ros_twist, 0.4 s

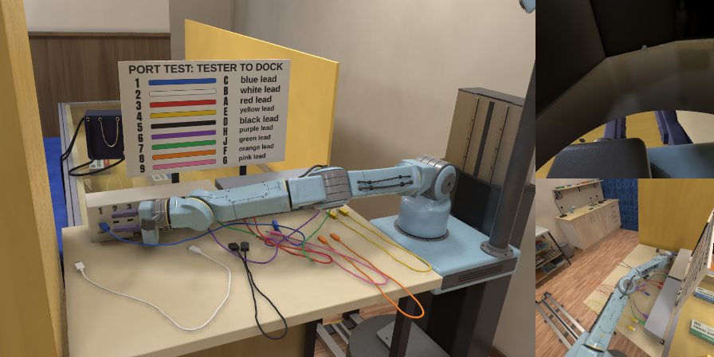R 957 -68 83, 95 -30 -8, -8 2 -100, 26. Base. Camera 1057 973 599, -39 -84 -38, -91 41 5

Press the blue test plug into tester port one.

twist: {linear: {x: 0.029, y: 0.004, z: 0.001}, angular: {x: 0.00, y: -0.03, z: 0.24}}
gripper: {position: 0.026}
cmd_vel: {linear: {x: 0.000, y: 0.000}, angular: {z: 0.000}}
